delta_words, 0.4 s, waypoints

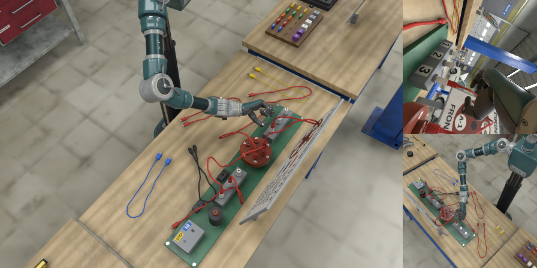R 234 1228 825, 76 27 -59, 64 -13 76, 12, tips 17 28 106, 18 66 107, 7 43 74, -10 40 66, -22 39 59. Base. Camera 2181, -4 85 53, 100 5 0

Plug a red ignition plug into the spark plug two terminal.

R left 13 up 12 near 3 tipaway 15 cw 6 tipleft 8 open 1t500500500i500500500m500500500r500500500l500500500 B500500500
